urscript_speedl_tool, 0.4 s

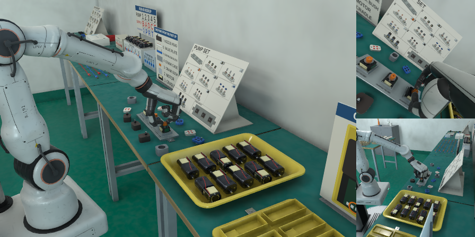R -62 544 1119, 1 100 -1, 90 -1 44, 2, tips 25 50 154, 26 83 156, 9 64 89, -15 60 80, -31 59 72. Base. Camera 585, -1 42 91, 100 2 0

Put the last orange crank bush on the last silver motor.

speedl(in_tool([0.000, 0.000, 0.000, 0.00, 0.00, 0.00]), a=5)
rq_move(241)
set_thumb([-0.002, -0.017, 0.002])
set_index([-0.004, 0.014, 0.002])
set_middle([0.000, 0.000, 0.000])
set_ring([0.000, 0.000, 0.000])
set_little([0.000, 0.000, 0.000])
set_base([0.000, 0.000, 0.000])
